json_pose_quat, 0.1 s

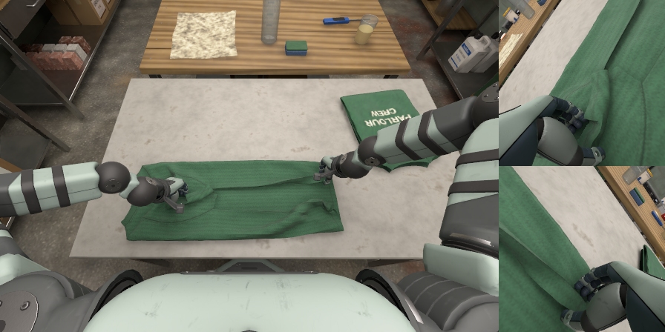R 444 -253 25, -22 0 -98, 98 0 -22, 32, tips 13 17 104, 18 62 105, 3 61 105, -10 62 102. L 361 218 32, -24 0 -97, -95 21 24, 40, tips 13 -13 104, 18 -66 105, 3 -66 105, -11 -66 102. Base. Head 0 62. Camera 119 0 721, 47 0 -88, 0 -100 0
{"right": {"position": [0.444, -0.253, 0.025], "rotation": [0.077, -0.703, -0.702, 0.076], "gripper": 0.032, "thumb": [0.013, 0.017, 0.104], "index": [0.018, 0.062, 0.105], "middle": [0.003, 0.061, 0.105], "ring": [-0.010, 0.062, 0.102]}, "left": {"position": [0.361, 0.218, 0.032], "rotation": [0.094, 0.622, -0.774, -0.077], "gripper": 0.040, "thumb": [0.013, -0.013, 0.104], "index": [0.018, -0.066, 0.105], "middle": [0.003, -0.066, 0.105], "ring": [-0.011, -0.066, 0.102]}, "base": [0.000, 0.000, 0.000], "head": [-0.002, 1.082]}

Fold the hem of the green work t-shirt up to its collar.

{"right": {"position": [0.439, -0.254, 0.026], "rotation": [0.076, -0.704, -0.702, 0.076]}, "left": {"position": [0.354, 0.217, 0.032], "rotation": [0.094, 0.618, -0.776, -0.078], "middle": [0.003, -0.065, 0.105]}, "head": [-0.002, 1.080]}
